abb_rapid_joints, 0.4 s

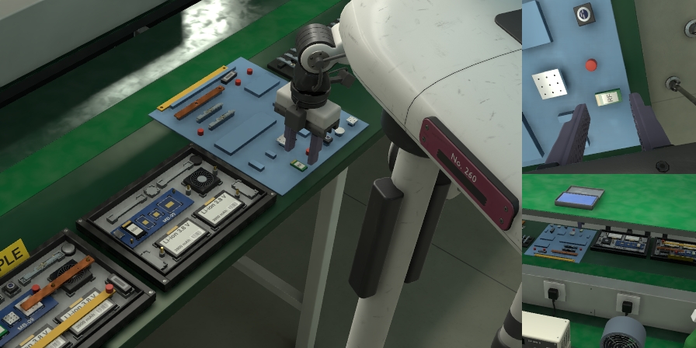R joints 67 99 -102 135 -92 75 -46, 577 -5 39, 1 0 -100, -91 -40 -1, 43. Torso joints 579. Base. Camera -419 656 1040, 64 -38 -67, -44 -89 7
MoveAbsJ [66.7,99.2,-101.9,135.3,-92.2,75.0,-45.8], vmax, fine, tool0;
g_MoveTo 42.7;
Set_torso [579.5];
Set_base [0.0,0.0,0.0];

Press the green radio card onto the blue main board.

MoveAbsJ [65.8,98.0,-104.2,134.9,-94.7,74.2,-44.6], vmax, fine, tool0;
g_MoveTo 38.7;
Set_base [-0.1,0.0,0.0];
